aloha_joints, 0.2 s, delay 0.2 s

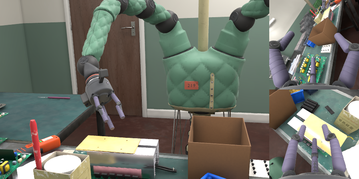R joints 20 57 6 66 67 35 30, 785 -241 909, 64 54 -54, 77 -49 42, 47. L joints 39 43 13 84 72 78 11, 594 296 993, 52 -85 -7, -81 -47 -34, 102. Torso joints 245. Camera 1592 39 1236, -93 -24 -27, -24 97 -4
[0.680, 0.745, 0.222, 1.458, 1.260, 1.357, 0.188, 1.00, 0.352, 1.001, 0.102, 1.152, 1.162, 0.608, 0.522, 0.47, 0.245]

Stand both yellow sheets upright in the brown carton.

[0.679, 0.745, 0.221, 1.458, 1.261, 1.355, 0.189, 1.00, 0.584, 1.078, 0.128, 1.033, 1.368, 0.963, 0.244, 0.50, 0.245]
